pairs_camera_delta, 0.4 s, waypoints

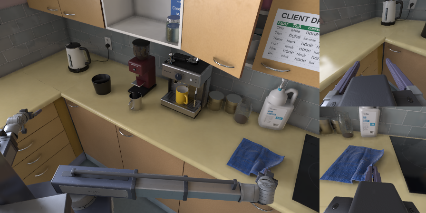R 523 316 1055, 47 -10 88, 84 34 -41, 2. L -810 32 1383, -18 -21 96, 98 -13 15, 80. Camera 1906, 0 -76 -65

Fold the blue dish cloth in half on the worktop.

R: position x=-62 y=-33 z=+13 rotation rx=+3.5 ry=+1.2 rz=-2.2 grip=-2 | L: position x=+0 y=+0 z=+0
